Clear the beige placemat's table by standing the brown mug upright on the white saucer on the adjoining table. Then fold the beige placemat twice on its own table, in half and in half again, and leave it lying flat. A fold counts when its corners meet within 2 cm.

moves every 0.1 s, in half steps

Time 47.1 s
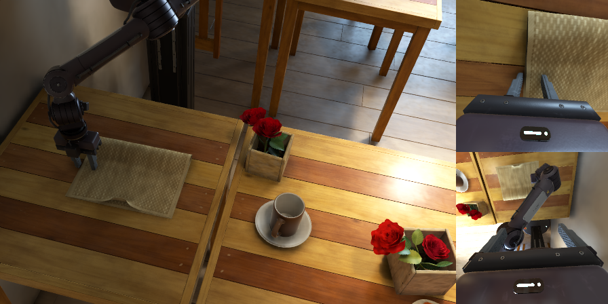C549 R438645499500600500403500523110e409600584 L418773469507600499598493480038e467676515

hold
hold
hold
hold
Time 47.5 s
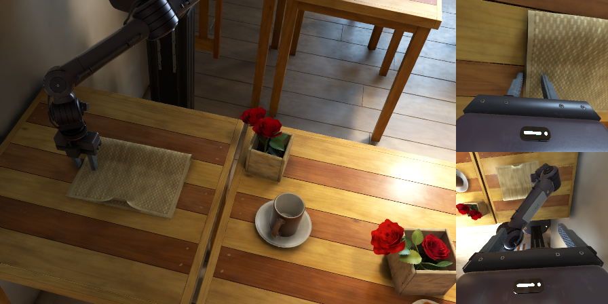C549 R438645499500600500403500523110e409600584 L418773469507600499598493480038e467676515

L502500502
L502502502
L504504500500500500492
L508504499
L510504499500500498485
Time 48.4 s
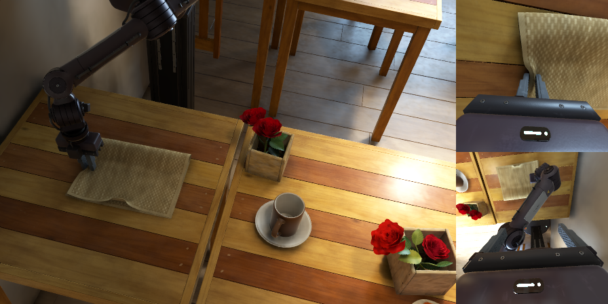C549 R438645499500600500403500523110e409600584 L420773468510600498597490480013e466676515

L512506501
L510506503
L512506503
L512506501
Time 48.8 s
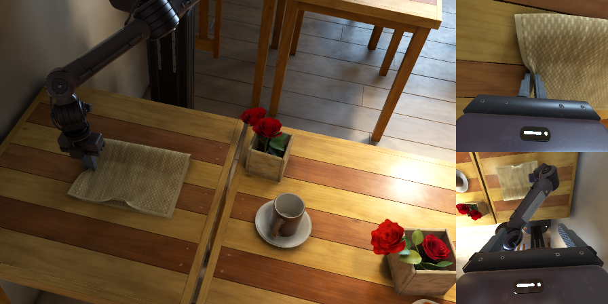C549 R438645499500600500403500523110e409600584 L421773468510600498598490481008e468675514

hold
L506508503
L506508503
hold
hold
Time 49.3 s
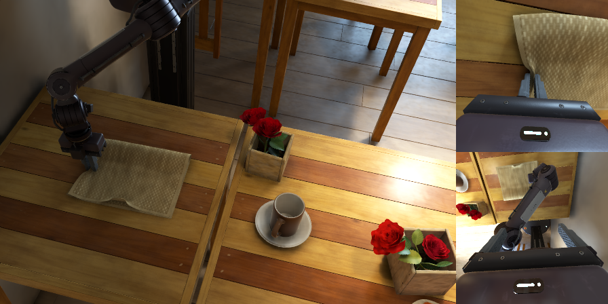C549 R438645499500600500403500523110e409600584 L422773468510600498598490481008e469675514

L512480501501500506500
L522460502503500512500
L530448499503500514500
L536446499503502516500
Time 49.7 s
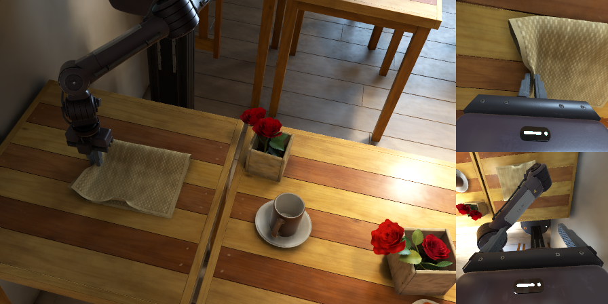C549 R438645498500600500403500523110e409600584 L427765467502600500598498480008e481668508

L550448493504500520500
L565452490504500524500
L577456487504500526500
L579460487506500526500
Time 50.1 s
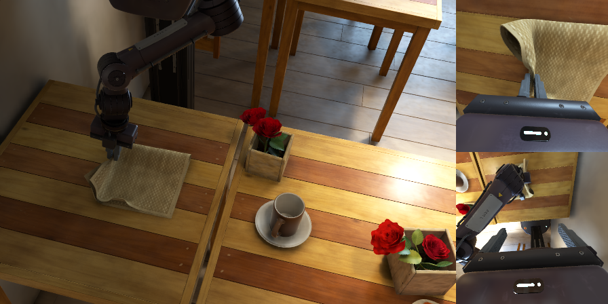C549 R438645499500600500403500523110e409600584 L441755464484599503597517480008e507661503

L581472486506500526500
L581486486506500526500
L577508487506500524500
L573524487504500522500e570520520
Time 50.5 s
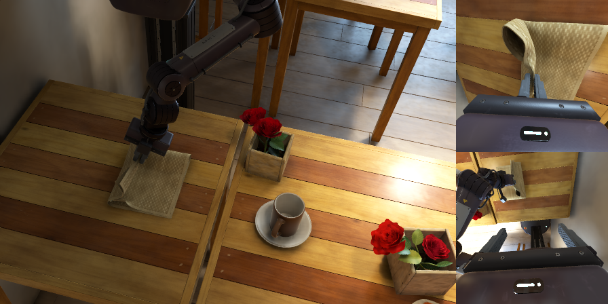C549 R439645499500600500403500523110e409600584 L459754461466594507592535482008e531663506

L567530488504500520500
L559530490503500516500
L540520494503500510500
L518508498
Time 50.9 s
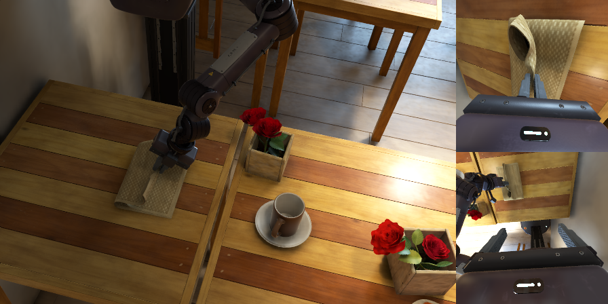C549 R439645498500600500403500523110e409600584 L470759458456589509588545482008e542667510

L502500502500500502500
hold
hold
hold
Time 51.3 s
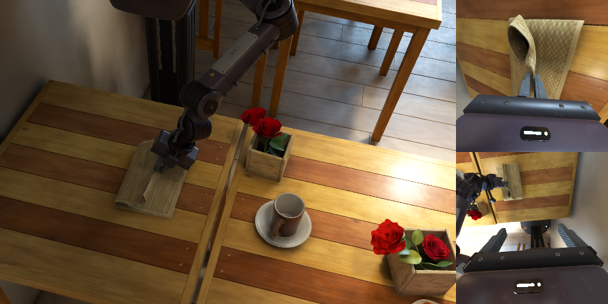C549 R438645499500600500403500523110e409600584 L470759458456589509587545482008e542667510

hold
hold
L496498502
L494498503
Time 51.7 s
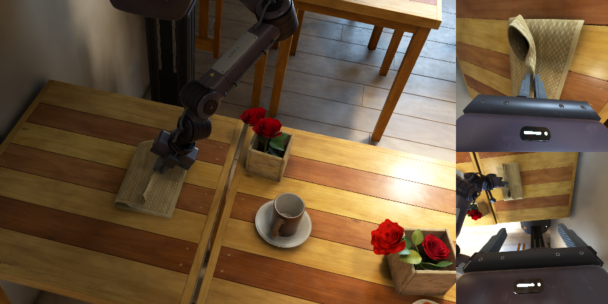C549 R438645499500600500403500523110e409600584 L470759458456589509587545482008e542667510

hold
hold
hold
L514508503500500504500
L530520501501500508500
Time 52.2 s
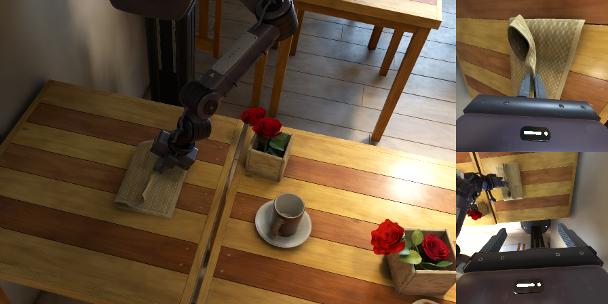C549 R438645499500600500403500523110e409600584 L471760458455589509587546482008e543668510

L534526501501498508500
L528528501501498508500
L520528500501500506500
L514526501500500504516
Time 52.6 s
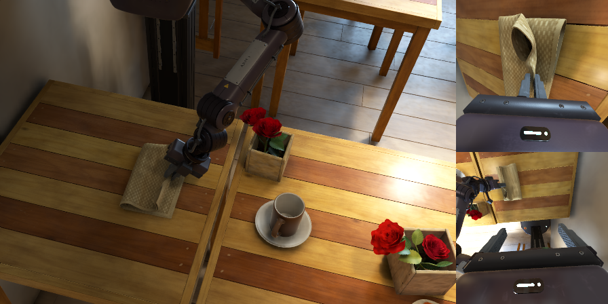C549 R439645499500600500403500523110e409600584 L477767458450586510584551484008e546672512

L502512502
L494498503
hold
L500496502500500498500
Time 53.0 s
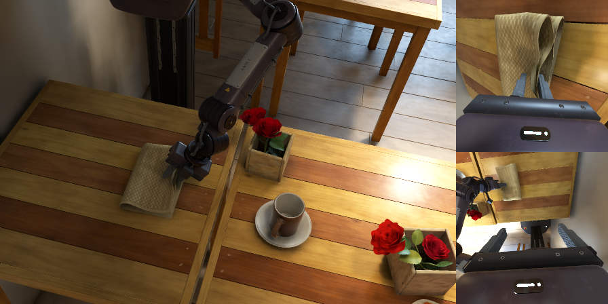C549 R438645499500600500403500523110e409600584 L477768458449585510584552484024e546673512

L522498498497500486500
L544496494495500472500
L552488493495500470500
L546478496493500472517
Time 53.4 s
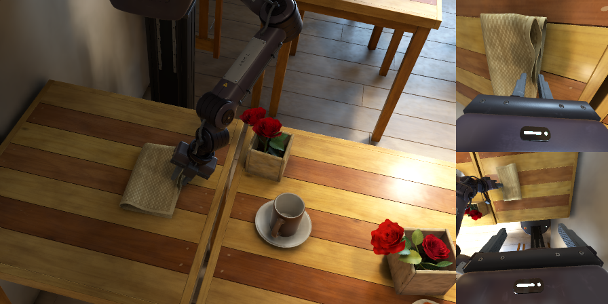C549 R438645498500600500403500523110e409600584 L485767456463593507591538483024e545669512

L527458508493500470500
L502438522495500470532
L480440540495500472500
L465458557495502472540e475462494
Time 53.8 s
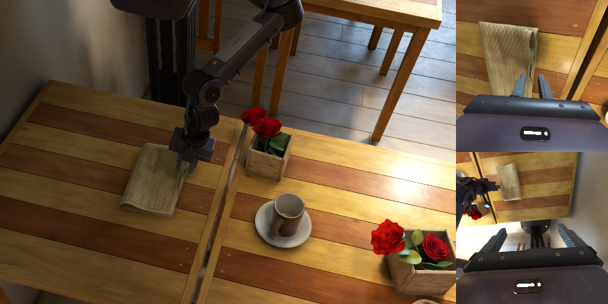C549 R438645499500600500403500523110e409600584 L487757460483599503597517481032e544660512

L458480568496502476533e469472491
L456500572496500482524e471488489
L464522562499500486500
L474538547499500490500
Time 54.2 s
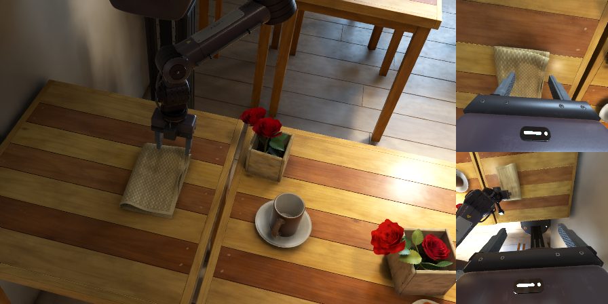C549 R438644499500600500403500523110e409600584 L479756474498600500598502480070e538657510

L484548526
L493552511
L498552504
L498548502
